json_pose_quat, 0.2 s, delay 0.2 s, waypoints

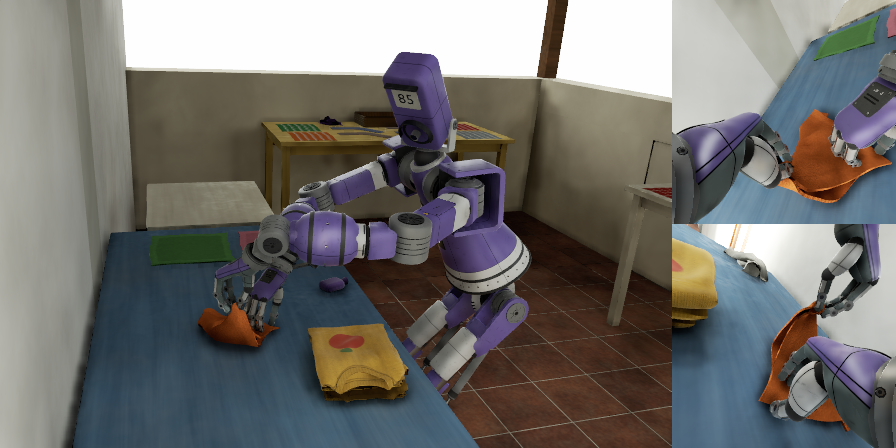R 585 178 818, 8 7 -99, 75 66 10, 32, tips 15 23 125, 21 70 126, 4 70 125, -12 71 122. L 668 267 923, 0 0 -100, -76 65 0, 0, tips 15 -43 122, 21 -57 125, 4 -59 125, -12 -54 122. Base. Camera 820 1525 1560, -27 -91 -32, -96 27 5
{"right": {"position": [0.585, 0.178, 0.818], "rotation": [0.021, 0.411, 0.910, 0.047], "gripper": 0.032, "thumb": [0.015, 0.023, 0.125], "index": [0.021, 0.070, 0.126], "middle": [0.004, 0.070, 0.125], "ring": [-0.012, 0.071, 0.122]}, "left": {"position": [0.668, 0.267, 0.923], "rotation": [0.000, 0.421, -0.907, 0.001], "gripper": 0.000, "thumb": [0.015, -0.043, 0.122], "index": [0.021, -0.057, 0.125], "middle": [0.004, -0.059, 0.125], "ring": [-0.012, -0.054, 0.122]}, "base": [0.000, 0.000, 0.000]}

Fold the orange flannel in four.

{"right": {"position": [0.586, 0.179, 0.813], "rotation": [0.019, 0.417, 0.907, 0.046], "gripper": 0.000, "thumb": [0.018, 0.054, 0.114], "index": [0.020, 0.052, 0.120], "middle": [0.004, 0.060, 0.122], "ring": [-0.012, 0.064, 0.122]}, "left": {"rotation": [0.003, 0.417, -0.909, -0.004], "thumb": [0.018, -0.063, 0.112], "index": [0.020, -0.044, 0.119], "middle": [0.004, -0.052, 0.121]}}
